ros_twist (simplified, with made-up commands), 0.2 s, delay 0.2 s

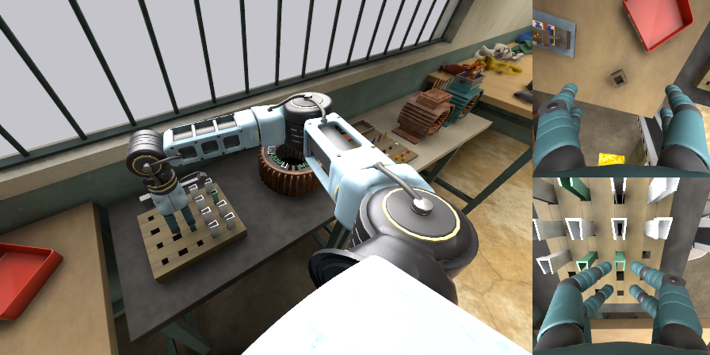R 474 -153 102, 0 0 -100, -96 28 0, 23, tips 19 -20 131, 19 20 132, -19 19 131, -19 -19 131. L 511 295 287, 0 0 -100, 0 -100 0, 112, tips 19 66 131, 19 -66 131, -19 -66 131, -19 66 131. Base. Head -49 46. Camera 107 -60 587, 45 -52 -72, -75 -66 0

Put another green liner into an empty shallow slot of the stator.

right_twist: {linear: {x: 0.004, y: -0.005, z: -0.003}, angular: {x: 0.00, y: 0.00, z: 0.00}}
right_gripper: {position: 0.024}
right_thumb: {thumb_x: 0.000, thumb_y: 0.000, thumb_z: 0.000}
right_index: {index_x: 0.000, index_y: 0.000, index_z: 0.000}
right_middle: {middle_x: 0.000, middle_y: 0.000, middle_z: 0.000}
right_ring: {ring_x: 0.000, ring_y: 0.000, ring_z: 0.000}
left_twist: {linear: {x: 0.000, y: 0.000, z: 0.000}, angular: {x: 0.00, y: 0.00, z: 0.00}}
left_gripper: {position: 0.112}
left_thumb: {thumb_x: 0.000, thumb_y: 0.000, thumb_z: 0.000}
left_index: {index_x: 0.000, index_y: 0.000, index_z: 0.000}
left_middle: {middle_x: 0.000, middle_y: 0.000, middle_z: 0.000}
left_ring: {ring_x: 0.000, ring_y: 0.000, ring_z: 0.000}
cmd_vel: {linear: {x: 0.000, y: 0.000}, angular: {z: 0.00}}
head: {pan: 0.00, tilt: 0.00}
